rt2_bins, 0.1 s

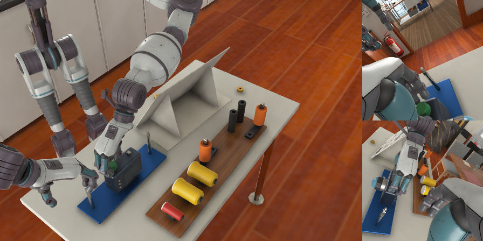R 763 -287 260, 0 0 -100, 10 99 0, 77, tips 22 9 153, 34 107 155, 9 106 155. L 661 -111 149, -1 0 -100, -43 90 1, 33, tips 22 -31 153, 34 -85 154, 9 -85 155. Base. Camera 1388 -404 1080, -56 45 -70, 63 78 0

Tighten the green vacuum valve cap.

0 128 128 128 128 128 128 90 128 128 128 128 128 128 128 128 128 128 128 128 128 128 158 184 128 128 128 128 128 128 128 128 128 128 128 128
